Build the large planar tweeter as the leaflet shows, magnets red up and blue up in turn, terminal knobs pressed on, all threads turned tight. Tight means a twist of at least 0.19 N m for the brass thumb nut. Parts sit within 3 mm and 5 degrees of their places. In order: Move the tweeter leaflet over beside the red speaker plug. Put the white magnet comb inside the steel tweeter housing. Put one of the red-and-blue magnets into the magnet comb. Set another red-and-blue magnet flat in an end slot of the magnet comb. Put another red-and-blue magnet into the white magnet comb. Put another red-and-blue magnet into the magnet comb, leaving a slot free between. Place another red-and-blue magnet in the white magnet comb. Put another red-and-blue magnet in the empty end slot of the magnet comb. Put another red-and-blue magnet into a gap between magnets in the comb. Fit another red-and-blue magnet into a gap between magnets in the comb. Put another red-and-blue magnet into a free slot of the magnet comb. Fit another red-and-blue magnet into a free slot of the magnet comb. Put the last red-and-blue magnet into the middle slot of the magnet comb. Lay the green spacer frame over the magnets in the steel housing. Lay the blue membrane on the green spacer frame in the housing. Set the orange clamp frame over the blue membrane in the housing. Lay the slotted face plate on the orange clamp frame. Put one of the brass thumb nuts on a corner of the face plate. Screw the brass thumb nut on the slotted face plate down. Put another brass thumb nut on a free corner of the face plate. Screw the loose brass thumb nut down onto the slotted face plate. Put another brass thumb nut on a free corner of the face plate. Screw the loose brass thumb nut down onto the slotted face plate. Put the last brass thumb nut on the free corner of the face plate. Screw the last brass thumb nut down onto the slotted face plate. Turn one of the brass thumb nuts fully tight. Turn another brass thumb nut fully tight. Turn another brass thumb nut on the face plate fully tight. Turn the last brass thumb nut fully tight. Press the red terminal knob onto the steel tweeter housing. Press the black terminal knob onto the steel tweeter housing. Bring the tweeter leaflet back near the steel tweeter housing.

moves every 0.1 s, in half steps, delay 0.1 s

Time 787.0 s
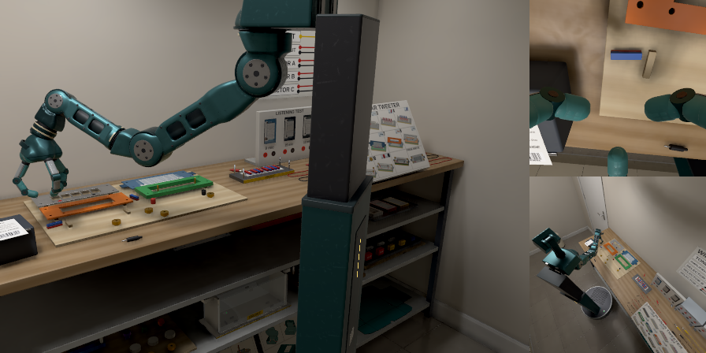C517 R361599524512598488596492528051t500466639i529517639m471517639e431564522

R504560511
R504560511
R505558509
R506554506
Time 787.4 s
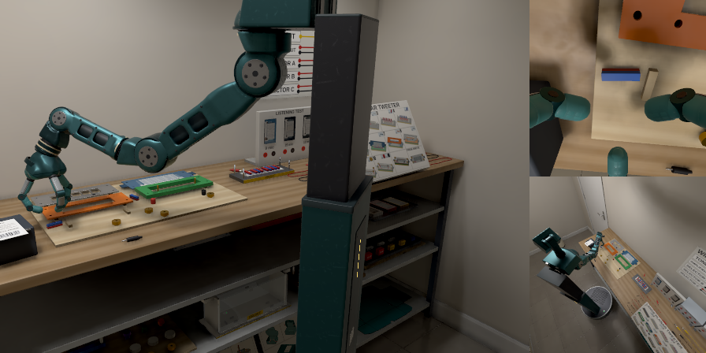C517 R362612526513598487596491528051t500466639i529517639m471517639e434568523

R502546503501502502500
R500538500
R500522500
hold
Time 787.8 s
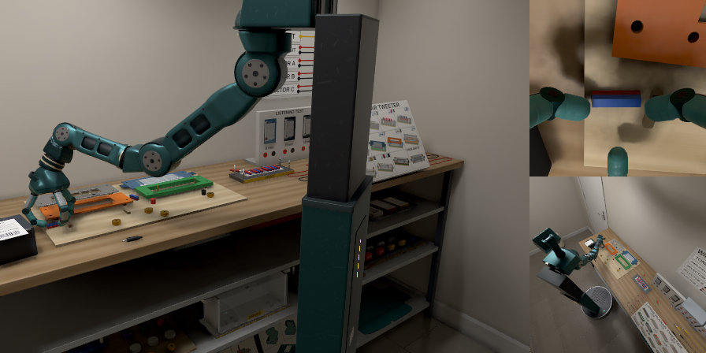C517 R362620526512598488596491527051t500466639i529517638m471517639e436570522

R500500500i501501501
Rt500504497i498499498m502499497
Rt500506497i493496498m507496497
Rt500510498i492495498m509495498
Rt500500499i498499498m502499498
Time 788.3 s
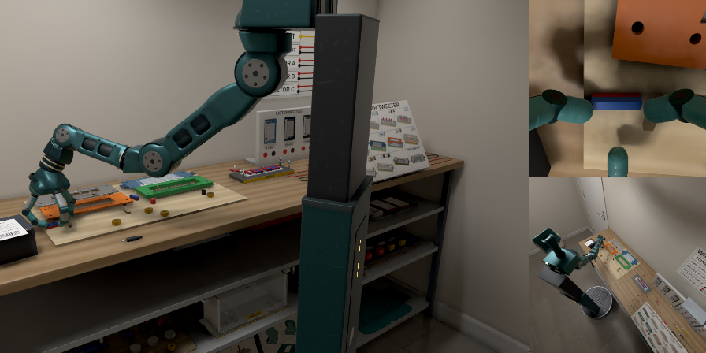C517 R362620526512599488596492527043t500470637i526515638m475515637e436570522

Rt500503497i495497496m502499498
Rt500505495i491495493m504498496
Ri492495495
Rt500507497i491495495m504497498
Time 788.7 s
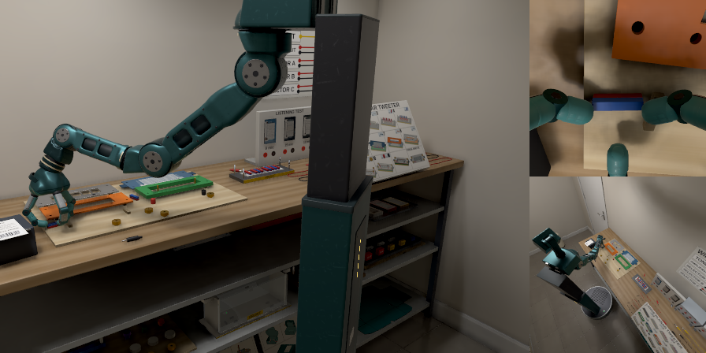C517 R362620526512599488596492527040t500469637i526515637m479512633e436570522

hold
hold
R500470500
R500436500500498500500
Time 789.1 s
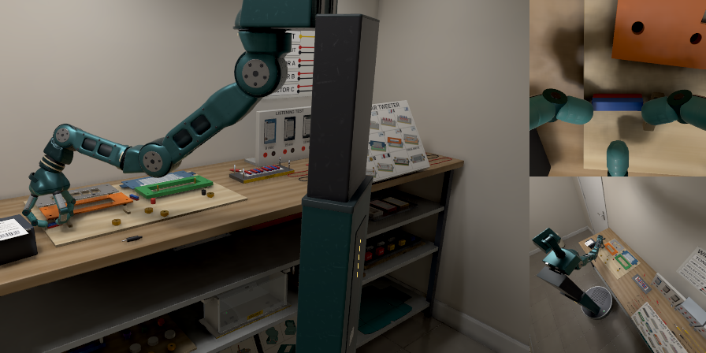C517 R362620526512598488596491527038t500469637i526515637m482510632e436570522

R498406501500496500500
R497390499498492501500
R484382500498484508500
R469388502497474518500
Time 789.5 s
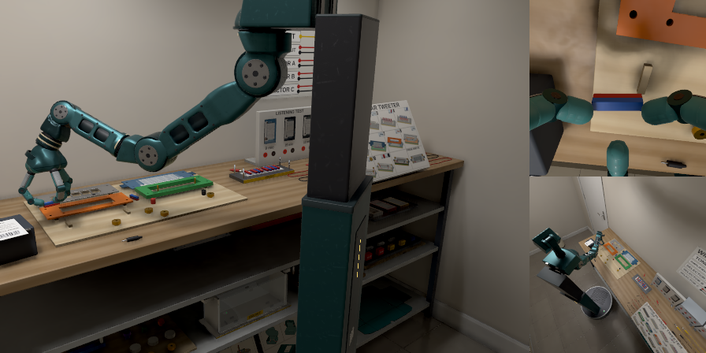C517 R361599526511599488595494532038t500469637i526515636m482510632e431563524

R451412503496452528500
R441442502495430535500
R443470498499418538500
R454488492504412539500
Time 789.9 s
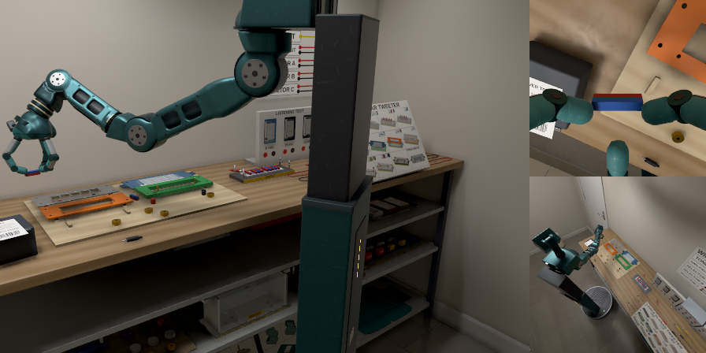C517 R350582526494599486573514567038t500469637i526515636m482510632e425550529

R470500485513410539500
R482504481519412540500
R485506479526414540500
R483506482532418539500
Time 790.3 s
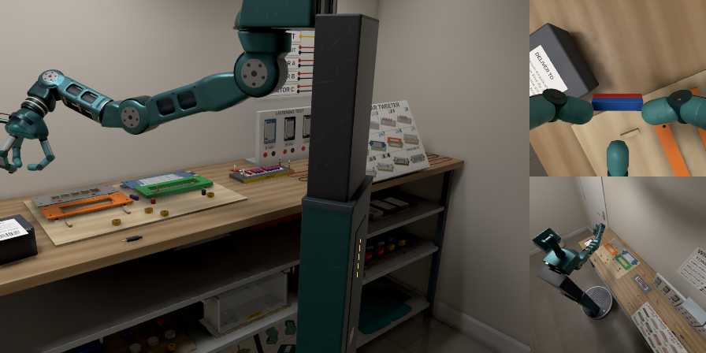C517 R344582523474596487510516598038t500469637i526515636m482510632e422543529

R479502487539420540500
R475496496544422539500
R469488506548424539500
R468482516553426536500
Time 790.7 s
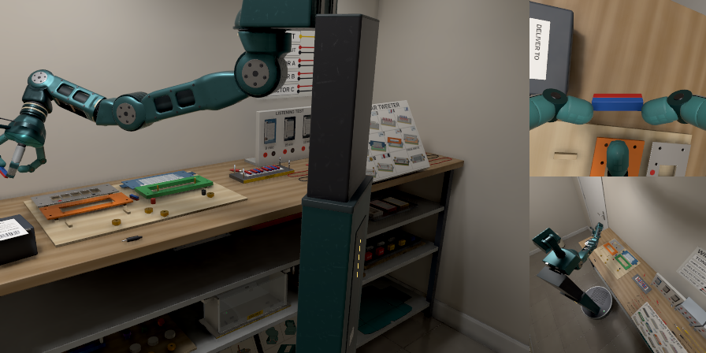C517 R338581521452588493452481586038t500469637i526515636m482510632e420540525

R472482523558426531500
R477482527561426525500
R486486531560426516500
R497492530561424506500
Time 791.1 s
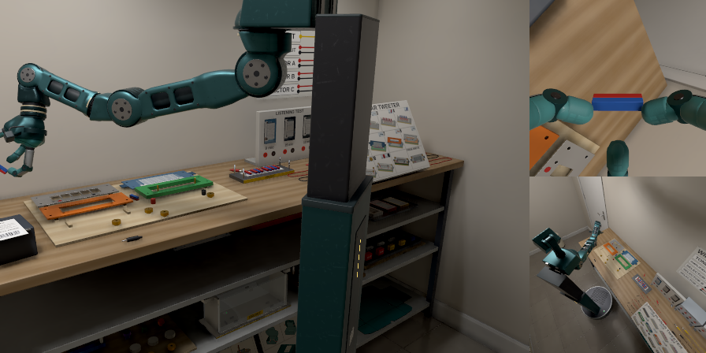C517 R332577527437577497426441532038t500469637i526515636m482510632e418538522

R510500529560424495500
R520506526559424486500
R525508523555420479500
R527510514550420475500
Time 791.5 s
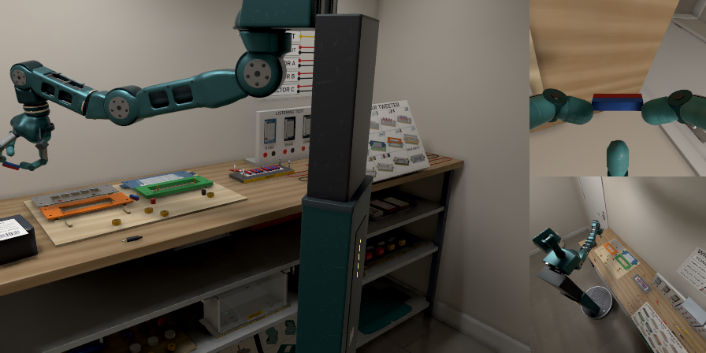C517 R335578533443582496426446460038t500469637i526515636m482510632e418537519

R522510506545418474500
R515512494540414474500t500508496i492494496
R505510485535412477500
R497508483528408481500
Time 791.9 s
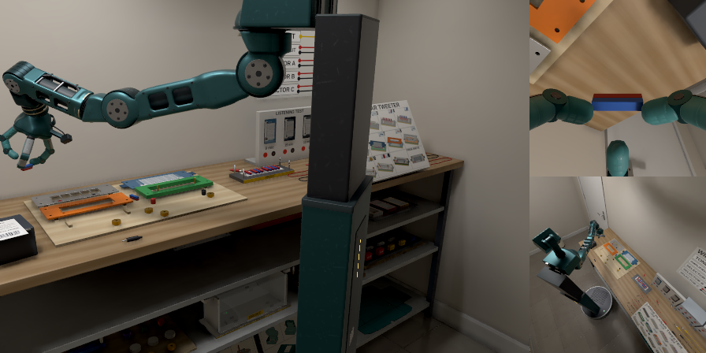C517 R339581534463593494462479410038t500469637i526515637m482510632e418539514

R492500482523406484500
R492496482520406486500
R501498486515404489500
R514504487508402490500
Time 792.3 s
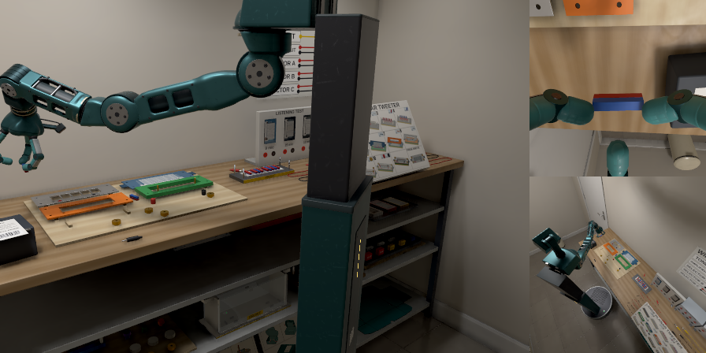C517 R338581529481598490530496405038t500469636i527515637m482510632e418542514

R533510490501404490500
R548512491498410489500
R541512495498426492500
R525508495495446496500
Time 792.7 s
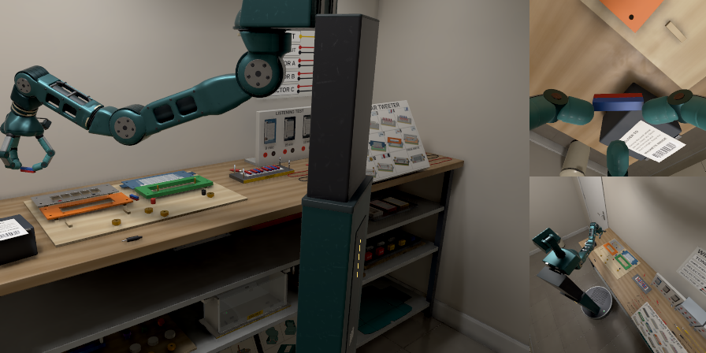C517 R346583527498599484583493445038t500470636i527515637m482510632e423551518

R511502498497472499500
hold
hold
R502500499499500498500 B500500501
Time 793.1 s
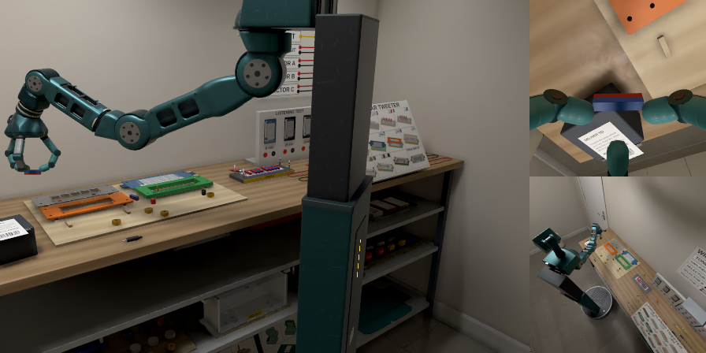C517 R348583527501599483592492462038t500470636i527515637m482510632e423552520

B500500511
B500500527
B500500538
R499500494 B500500537
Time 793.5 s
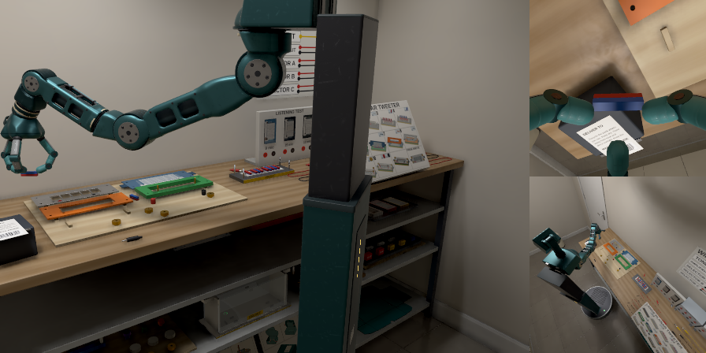C517 R347583518503598482594491467038t500470636i527515637m482510632e422552513

R498500496 B500500524
B499500506
R501500508 B495500488
B488500474
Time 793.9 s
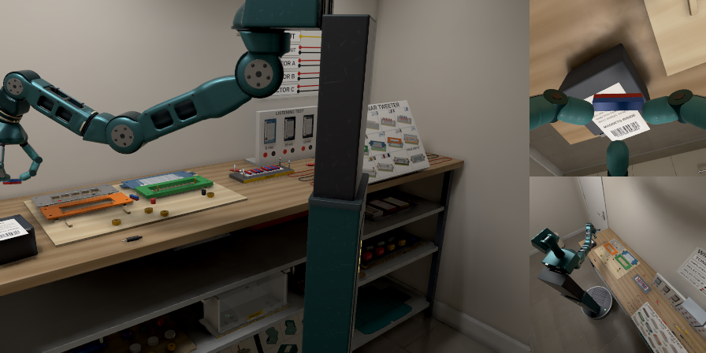C517 R346584507504599483596491472038t500470636i527515637m482510632e422552510

R504498505 B482501461
B476501450
B472502441
R503498501 B468502433
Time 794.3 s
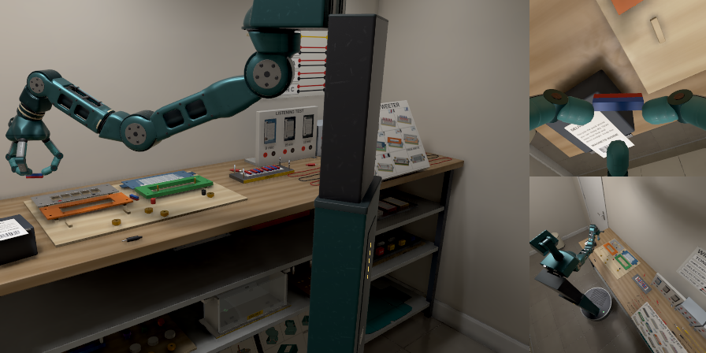C517 R357584525502598483592491461038t500469636i527515637m482510632e434552519

B465503427
B462503423
B461503421
B461503422
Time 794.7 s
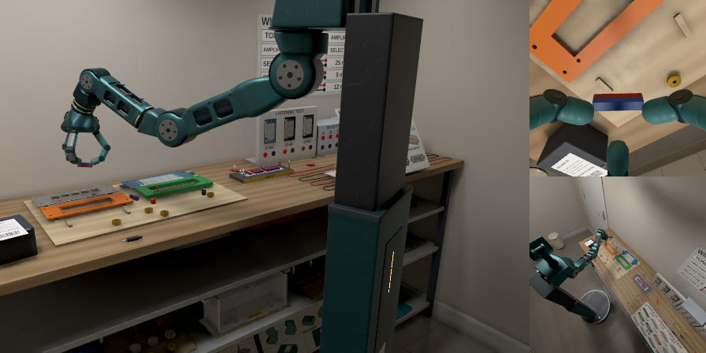C517 R381584554498598482581491442038t500470636i527515637m482510632e455552531

B463503424
B465503430
B468503437
B473502446
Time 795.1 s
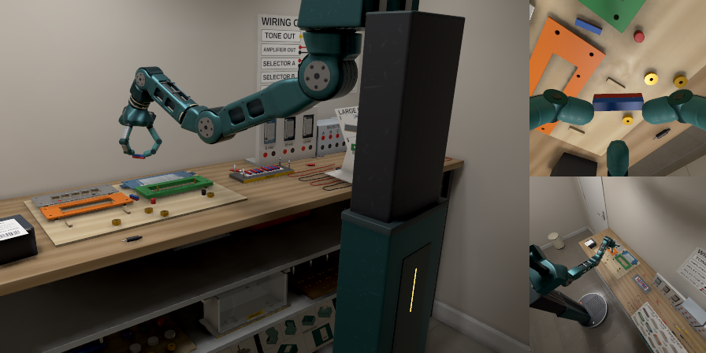C517 R412583577494598483566491425038t500470636i527515637m482510632e478552538

B478502457
B483501468
R496502500 B489501480
B495501490
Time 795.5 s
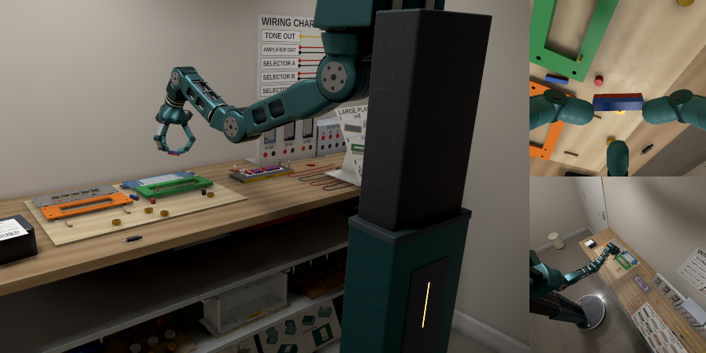C517 R431583586492598484556491418038t500470636i527515637m482510632e490552539

R496502500 B502501491
B508501480
B514501464
R502502505 B519500449
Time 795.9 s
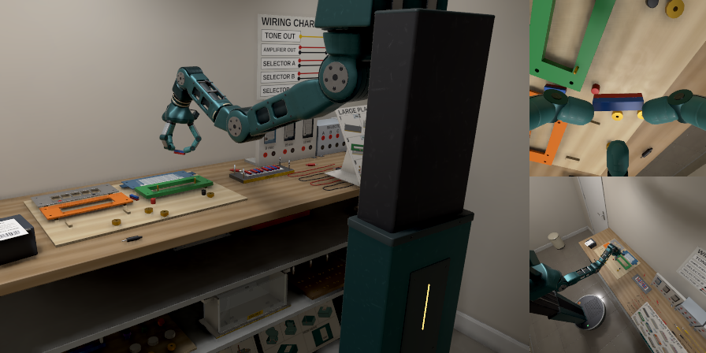C517 R434583592492599485552492415038t500470636i527515637m482510632e492552545

R504500506 B524500437
R504500506 B526499429
B527499424
B527499424
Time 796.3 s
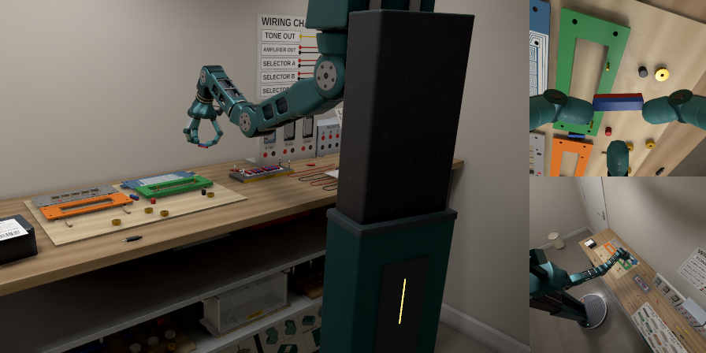C517 R454584622489598486536491407038t500470636i527515637m482510632e503552566

B527499427
B524499433
B520499443
B515499457
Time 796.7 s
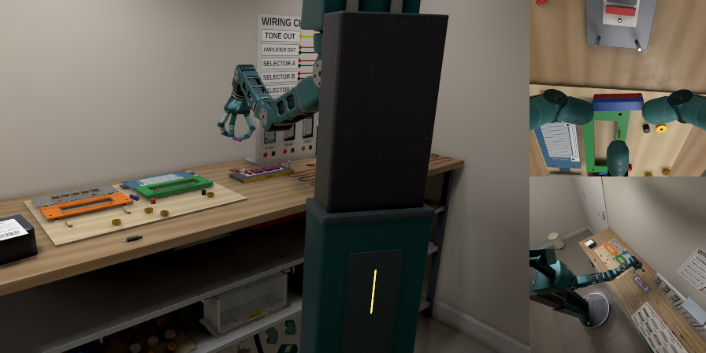C517 R481584649486598489518491402038t500470636i527515637m482510632e517552584

R498498496 B509500474
hold
R494496494
hold
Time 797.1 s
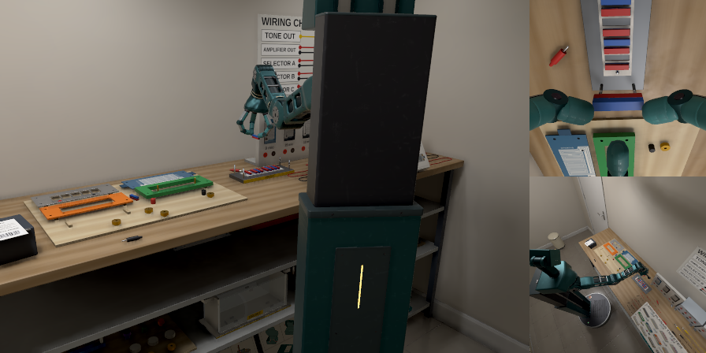C517 R491584656486598490511491401038t500470636i527515637m482510632e521551587

hold
R502502502
hold
hold
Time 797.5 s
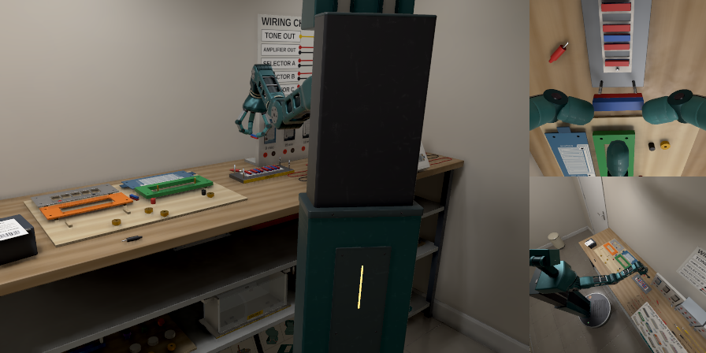C517 R490584656486598490511491401038t500470636i527515637m482510632e520552587

hold
R498522498
R496548498
R494572496
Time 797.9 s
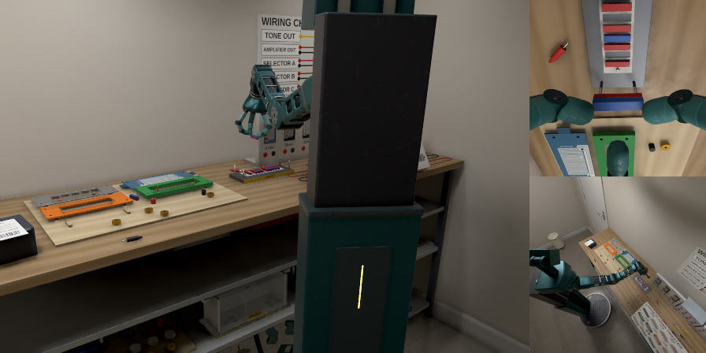C517 R490587655486598490511491401038t500470636i527515637m482510632e521554586

R494588496500498500500
R494594496
R494588496
R496570496502500500500
